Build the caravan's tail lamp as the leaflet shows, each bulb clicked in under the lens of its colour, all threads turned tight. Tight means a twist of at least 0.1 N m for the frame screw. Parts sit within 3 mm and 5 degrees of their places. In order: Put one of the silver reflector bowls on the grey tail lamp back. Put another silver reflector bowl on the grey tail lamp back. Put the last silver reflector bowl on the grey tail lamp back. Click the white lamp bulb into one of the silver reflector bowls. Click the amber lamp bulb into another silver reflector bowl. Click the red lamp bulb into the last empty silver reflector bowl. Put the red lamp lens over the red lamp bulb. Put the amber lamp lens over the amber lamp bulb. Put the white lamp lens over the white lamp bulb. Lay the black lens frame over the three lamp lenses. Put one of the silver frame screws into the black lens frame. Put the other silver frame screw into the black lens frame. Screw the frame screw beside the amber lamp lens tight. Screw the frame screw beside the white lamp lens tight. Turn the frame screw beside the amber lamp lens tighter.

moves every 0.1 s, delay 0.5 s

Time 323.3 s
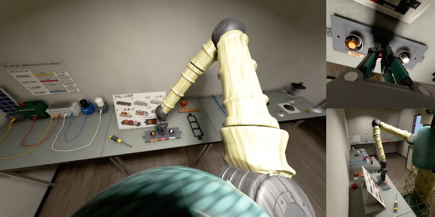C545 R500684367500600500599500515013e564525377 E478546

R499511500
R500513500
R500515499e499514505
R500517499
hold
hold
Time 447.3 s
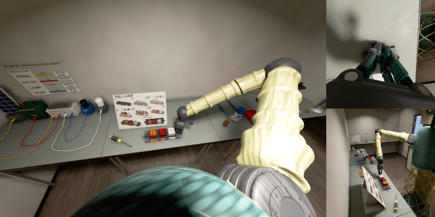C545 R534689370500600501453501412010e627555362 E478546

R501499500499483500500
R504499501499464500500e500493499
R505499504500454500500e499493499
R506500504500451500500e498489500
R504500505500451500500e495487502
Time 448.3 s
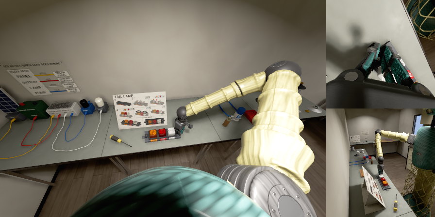C545 R534688370500600500436500423016e628557361 E478546

R496499507500450499500e483486508
R495499505500449499500e482485508
R494499504500448500500e480485508
R493500503500448500500e480486508
R493500502500451500500e479488508
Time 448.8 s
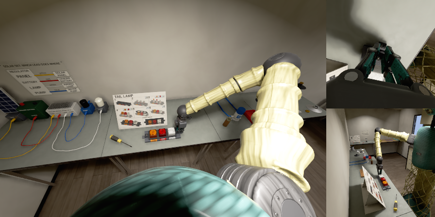C545 R535689373500600500525500403016e623549364 E478546

R493500501500457500500e483490506
R496500500500472499491e489493504
R501500500500501500500
R504500500500526500500
R506500499500542500500e518511494
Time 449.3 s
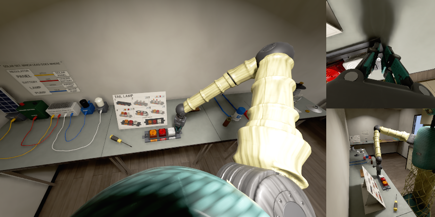C545 R532689376500600500594500467016e613542368 E478546

R507500497500550500500e523515492
R507500496501552500497e521515492
R506500495500552500500e519514492
R504501494500551500504e516514493
R503501493500549500500e516513493
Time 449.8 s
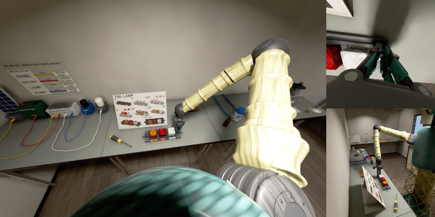C545 R531689377500600500599500490009e609540369 E478546

R501501493500549500500e514514494
R500501492499549500500e512514495
R499501492499549501500e510514495
R497501493500549501500e509513496
R496501493500549500500e506513498
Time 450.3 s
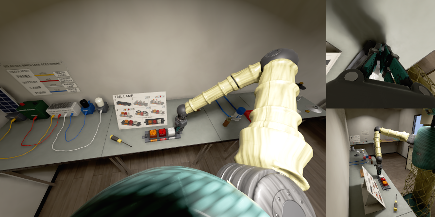C545 R535689375500600500547500412009e621548365 E478546

R495501494499549500500e504513499
R494501495499550501500e503512499
R494501496500545501500e504511499
R494501498500539501500
R496501499499526501500
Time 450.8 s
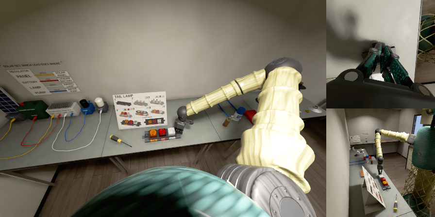C545 R535689371500600501456501410009e628555362 E478546

R498501500499511501500
R499501500500502500500
hold
R500501500500499500510
R501500500500490500507
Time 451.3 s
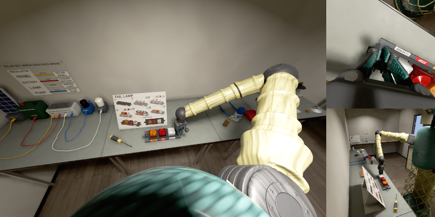C545 R532689368500600501403501476009e629561361 E478546

R503500500500477500500
R504500501500464500500e500494499
R505500503500455499500e499492500
R505500504500451499500e495489502
R504499505500451499500e493487503
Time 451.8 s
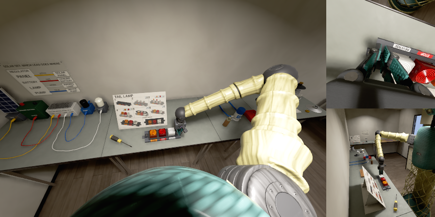C545 R531689368500600500401500485010e629561361 E478546

R503500506500451499500e494489503
R502500507500450499500e492488504
R501499507500450499500e490485505
R499499506500451499500e488485506
R498500506500451499500e486485507
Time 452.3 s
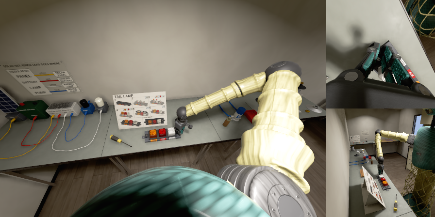C545 R534689370500600500433500425016e629557361 E478546

R497500507500450499500e483485508
R495499506500449499500e482486508
R494500504499449500500e481486508
R494500504499449500500e480486508
R493500503500450499500e478488509
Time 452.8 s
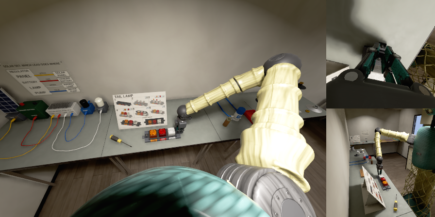C545 R535689373500600500521500402016e624550363 E478546

R493500501501456499500e482490507
R494501500500467500490e486492505
R499501499500495500500e498499501
R504501499500522500500e510507497
R506500498500540501500e517511494
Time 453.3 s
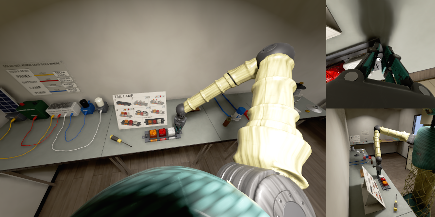C545 R532689376500600499593500463016e613542368 E478546

R507500497500549501500e521513492
R506500496500552500500e521515492
R505500494500552500500e519515492
R504500493500551500500e518515492
R503500493500551500500e518515492
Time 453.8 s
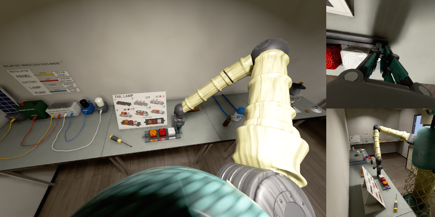C545 R531689377500600500600500493009e610540369 E478546

R501500492500550500500e516515493
R500500492500550500500
R499501492500549501500
R497501493500549501500e509513496
R496500493500550500500e508515497
